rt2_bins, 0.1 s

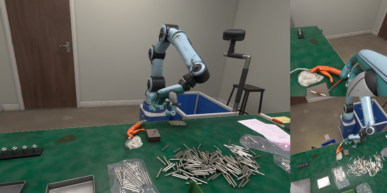R 434 565 846, 33 36 -88, 74 -68 0, 28, tips 19 24 128, 19 87 129, 8 51 88, -12 48 79, -26 46 71. Camera 704 1195 1156, -28 -91 -32, -96 27 6

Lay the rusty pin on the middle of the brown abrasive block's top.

0 123 123 131 131 124 127 193 128 128 128 128 128 128 128 128 128 128 128 128 128 128 128
